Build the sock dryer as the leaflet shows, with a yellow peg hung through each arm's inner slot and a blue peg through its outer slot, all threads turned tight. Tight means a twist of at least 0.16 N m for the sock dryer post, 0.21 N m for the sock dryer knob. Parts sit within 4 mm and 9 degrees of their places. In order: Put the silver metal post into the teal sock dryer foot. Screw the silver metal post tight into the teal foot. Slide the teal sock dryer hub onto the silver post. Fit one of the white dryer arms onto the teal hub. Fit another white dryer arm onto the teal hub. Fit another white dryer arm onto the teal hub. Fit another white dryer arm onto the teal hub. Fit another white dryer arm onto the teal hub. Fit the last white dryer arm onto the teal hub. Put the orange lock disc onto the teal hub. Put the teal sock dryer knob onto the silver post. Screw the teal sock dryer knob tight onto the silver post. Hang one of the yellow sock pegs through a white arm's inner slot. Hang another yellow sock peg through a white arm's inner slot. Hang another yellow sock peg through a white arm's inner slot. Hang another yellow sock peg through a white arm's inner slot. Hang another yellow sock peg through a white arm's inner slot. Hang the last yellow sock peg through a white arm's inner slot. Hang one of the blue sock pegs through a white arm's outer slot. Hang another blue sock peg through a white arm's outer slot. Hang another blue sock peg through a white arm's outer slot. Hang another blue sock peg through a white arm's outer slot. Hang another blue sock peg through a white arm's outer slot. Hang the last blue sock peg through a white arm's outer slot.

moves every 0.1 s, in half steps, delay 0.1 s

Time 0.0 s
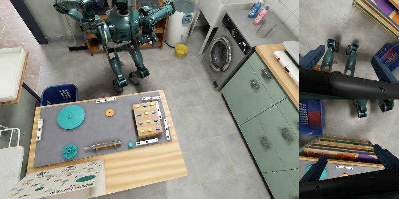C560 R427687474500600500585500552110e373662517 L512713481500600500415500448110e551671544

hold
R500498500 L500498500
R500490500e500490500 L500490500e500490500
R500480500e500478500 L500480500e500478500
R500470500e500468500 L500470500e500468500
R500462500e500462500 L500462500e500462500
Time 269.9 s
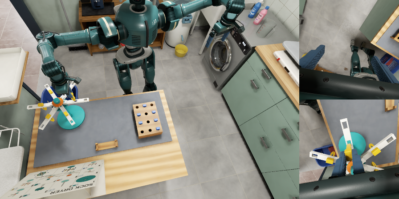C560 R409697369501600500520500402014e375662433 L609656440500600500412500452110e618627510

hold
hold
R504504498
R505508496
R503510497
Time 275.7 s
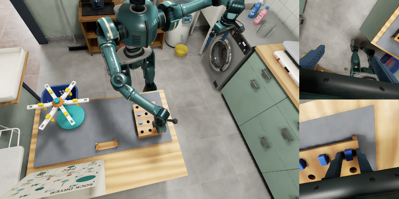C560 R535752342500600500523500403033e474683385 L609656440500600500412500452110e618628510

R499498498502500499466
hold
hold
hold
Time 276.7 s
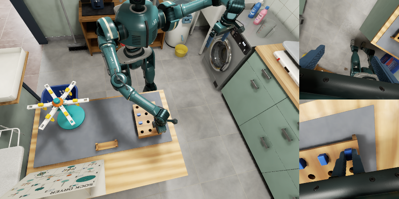C560 R535751342500600501523501403014e474683385 L609656440500600500412500452110e618628510

R498438501
R496426502
R484420504500500500500
R465420510
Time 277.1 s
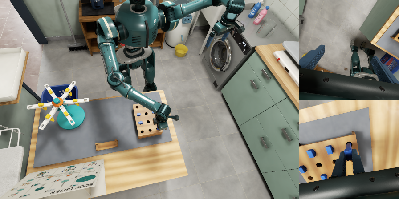C560 R534736342500600500523500403014e471678382 L609656440500600500412500452110e618628510

R436426517501500497500
R413432525505500496500
R393436528506500493500
R382440533504502494500
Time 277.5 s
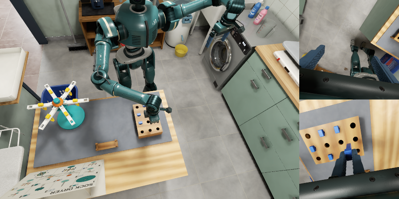C560 R519720346503600501523500403014e453672378 L609656440500600500412500452110e618628510

R378442534505502496500
R378444534506500498500
R378448534504500498500
R377452532
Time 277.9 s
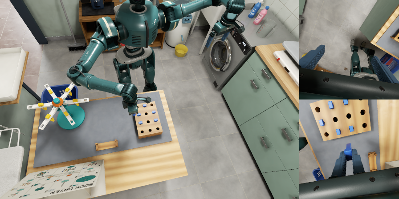C560 R492707353507600503522501402014e425668382 L609656440500600500412500452110e618628510

R375456533
R375460533503502501500
R377464532502502504500
R377466532500500504500
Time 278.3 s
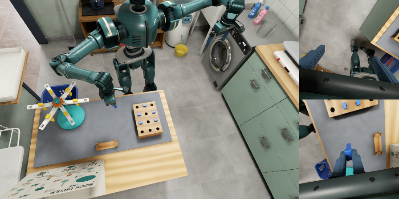C560 R465698360507600503521502402014e402665394 L609656440500600500412500452110e618628510

R377474532498500505500
R376482531499502507500
R385494529499502507500
R400504525498500505500
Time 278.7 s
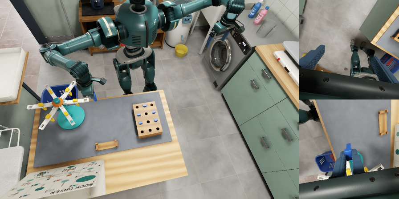C560 R438692367503600501520501402014e385663412 L609656440500600500412500452110e618628510

R428514519498500505500
R455520512
R478516505
hold
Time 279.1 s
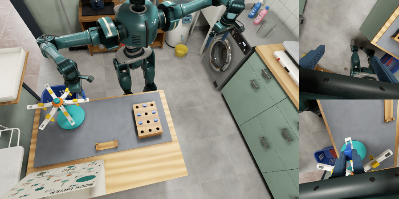C560 R423695371500600500520500402014e377662426 L609656440500600500412500452110e618628510

hold
hold
R502502499
R503506501500502500500
R504510500
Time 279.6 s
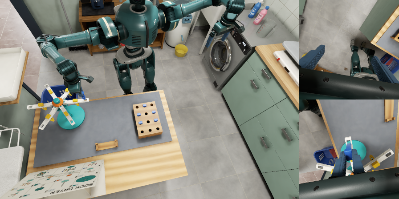C560 R423696371500600500520500402014e377662427 L609656440500600500412500452110e618628510

R503510501500502500500
R502510499
R500510500
R500512500
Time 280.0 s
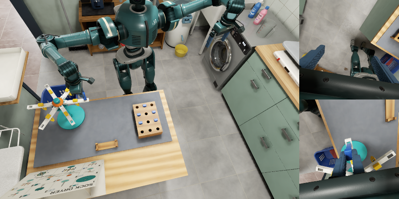C560 R424698371500600500518500402014e377661427 L609656440500600500412500452110e618628510

R500508500
hold
hold
R500514500e498508501
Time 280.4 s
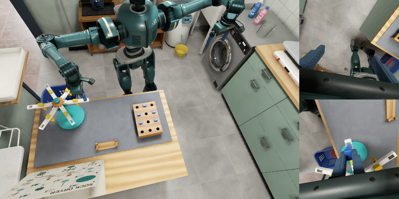C560 R424700371500600500518500402014e377661428 L609656440500600500412500452110e618628510

R500528500
R500538500
R500546500
R500540500
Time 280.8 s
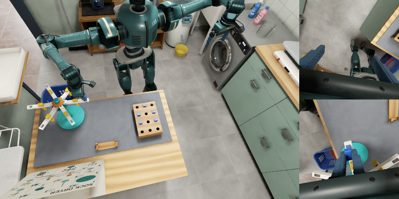C560 R424707371500600500518500402014e377662428 L609656440500600500412500452110e618628510

R500530500500500500510
R500516500
R500506500
hold
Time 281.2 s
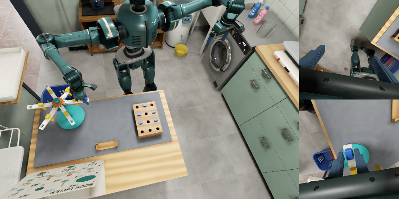C560 R424712371500600500518500402024e376662429 L609656440500600500412500452110e618628510

hold
hold
R504480498
R512462497500500500509
R539468495
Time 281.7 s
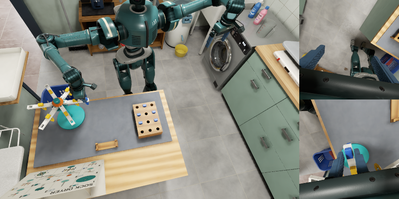C560 R424709371500600500518500402025e376662429 L609656440500600500412500452110e618628510

R565484491
R592502487500498500500
R610516484
R621528484
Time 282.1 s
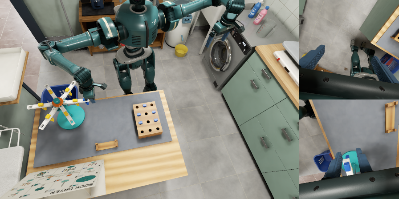C560 R441707369500600500519500402033e381663418 L609656440500600500412500452110e618628510

R624536482e569514409
R626542481500498500500
R626544481
R624550482
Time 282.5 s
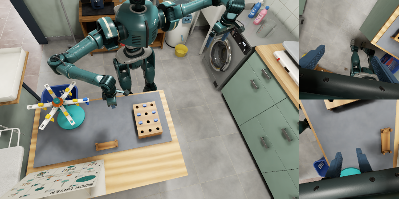C560 R469715365499600501520501402033e398667398 L609656440500600500412500452110e618628510

R626554481
R626554481499498498500
R624554482
R624552482
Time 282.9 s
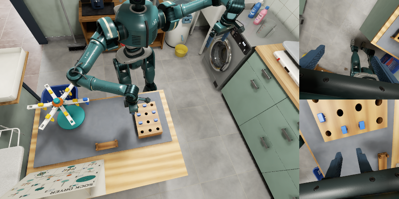C560 R497727361500600501521501402033e422673384 L609656440500600500412500452110e618628510

R622550483
R614544482497498499500
R599540484
R573532488
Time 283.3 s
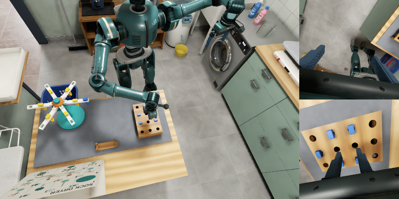C560 R523738358500600501522501402033e448679379 L609656440500600500412500452110e618628510

R546524492
R521512494
hold
hold
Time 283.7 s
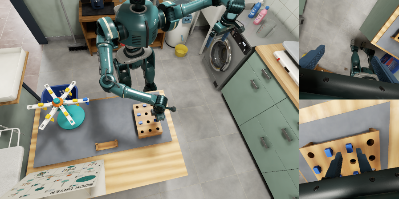C560 R532742357500600500522500402033e461681381 L609656440500600500412500452110e618628510

hold
hold
R500512500
R500524500
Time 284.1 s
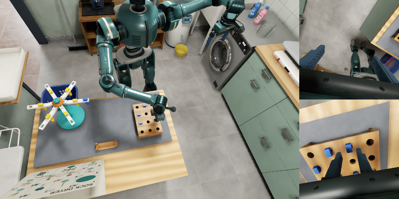C560 R532742357500600500522500402033e460681381 L609656440500600500412500452110e618628510

R500532500502502499500
R499534498
R500528500
R498522501
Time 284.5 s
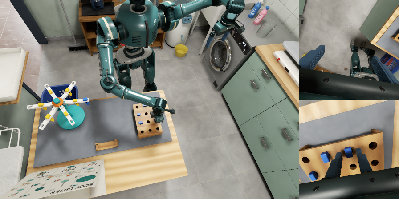C560 R532749357500600501521501402033e461684381 L609656440500600500412500452110e618628510

R500512500
R500506500
R500502500
hold
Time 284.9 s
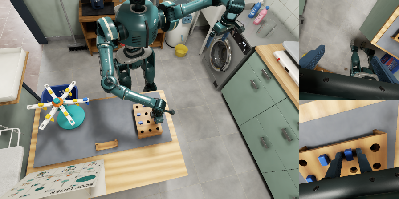C560 R532752357500600501521500402033e461686382 L609656440500600500412500452110e618628510

R500498500500500500466
hold
hold
hold
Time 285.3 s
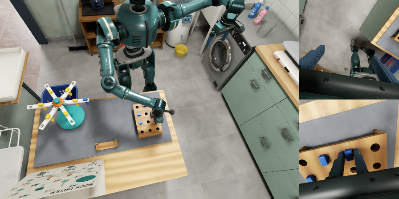C560 R532751357500600501521500402018e461686382 L609656440500600500412500452110e618628510

hold
hold
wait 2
R500472500
R499440498
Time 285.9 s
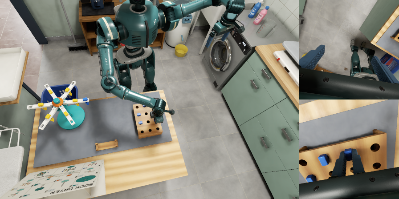C560 R532751357500600501521501402014e461686382 L609656440500600500412500452110e618628510

R495416498
R487408501500504500500
R464408495500510500500
R437416489501516497500
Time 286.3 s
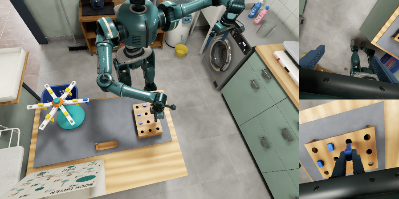C560 R529732356501600500519500402014e458678380 L609656440500600500412500452110e618628510

R412424484501522493500
R391432482501528491500
R382438481503530490500e383472515
R380444480503530492500
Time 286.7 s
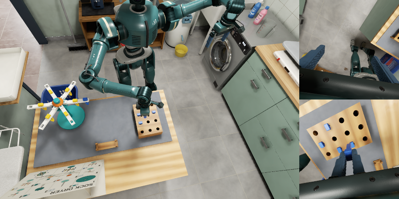C560 R509715352507600499500499400014e439671379 L609656440500600500412500452110e618628510

R378450480504532494500
R376452481504532494500
R375456479503532497500
R375458479504532498500
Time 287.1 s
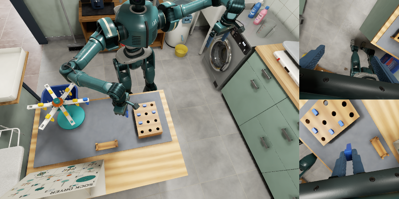C560 R481704348512599499476502403014e415667386 L609656440500600500412500452110e618628510

R377462479505530502500
R377466479504530505500
R375470479504532505500
R375474479503532507500
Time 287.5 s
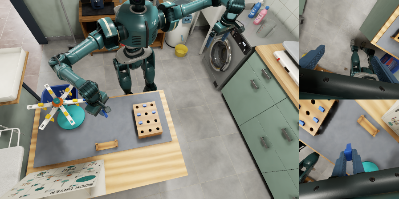C560 R454696343510599500454505412014e401665395 L609656440500600500412500452110e618628510

R375482479504530509500
R377490479502530510500e476490525
R387498481502528510500
R399508485502526510500
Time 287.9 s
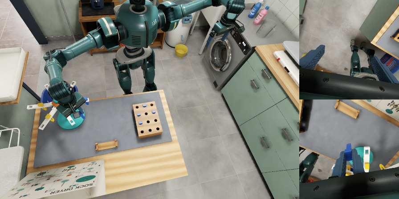C560 R426692338504600500434503425014e394663401 L609656440500600500412500452110e618628510

R426518489501518508500
R455524490500512504500
R479516496
hold
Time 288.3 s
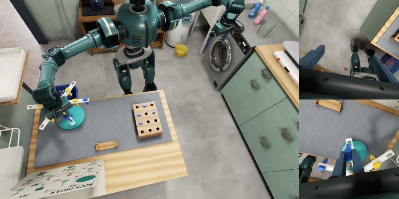C560 R412696336500600501425501434014e391663404 L609656440500600500412500452110e618628510

R502500499
hold
hold
R501504502
R501510502
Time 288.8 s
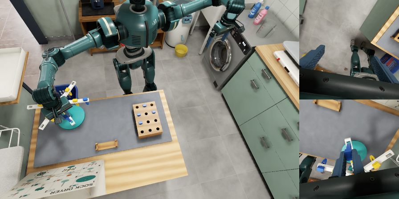C560 R411696336500600500425500434014e391663405 L609656440500600500412500452110e618628510

R501512502
R501512502
R499510503
R498510501
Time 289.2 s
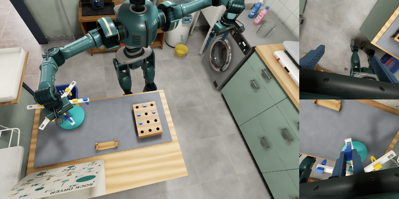C560 R412698336500600500425500434014e390663405 L609656440500600500412500452110e618628510

R500510500
hold
hold
hold
